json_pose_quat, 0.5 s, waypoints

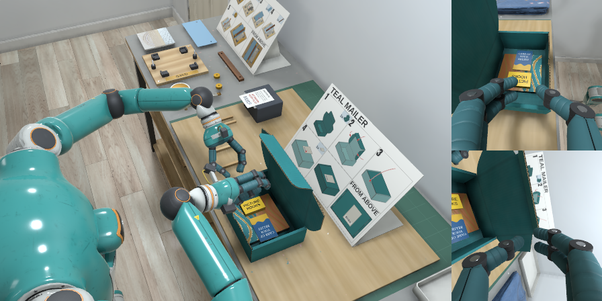R 531 -71 299, 92 12 -38, 39 -16 90, 13, tips 0 -12 142, 12 17 145, -12 18 145. L 544 113 154, 12 -74 -66, -99 -7 -9, 25, tips 0 22 146, 12 -21 147, -12 -20 147. Base. Camera 211 -592 1091, 27 62 -74, 92 -40 0
{"right": {"position": [0.531, -0.071, 0.299], "rotation": [0.320, 0.611, 0.562, 0.458], "gripper": 0.013, "thumb": [0.000, -0.012, 0.142], "index": [0.012, 0.017, 0.145], "middle": [-0.012, 0.018, 0.145]}, "left": {"position": [0.544, 0.113, 0.154], "rotation": [0.247, 0.655, -0.635, 0.328], "gripper": 0.025, "thumb": [0.000, 0.022, 0.146], "index": [0.012, -0.021, 0.147], "middle": [-0.012, -0.020, 0.147]}, "base": [0.000, 0.000, 0.000]}

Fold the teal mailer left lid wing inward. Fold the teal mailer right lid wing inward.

{"right": {"position": [0.567, -0.138, 0.276], "rotation": [0.094, 0.680, 0.612, 0.392], "gripper": 0.026, "thumb": [0.000, -0.022, 0.145], "index": [0.012, 0.021, 0.147], "middle": [-0.012, 0.021, 0.147]}, "left": {"position": [0.642, 0.203, 0.224], "rotation": [0.091, 0.696, -0.633, 0.327], "thumb": [0.000, 0.022, 0.145], "index": [0.012, -0.021, 0.146], "middle": [-0.012, -0.020, 0.146]}}
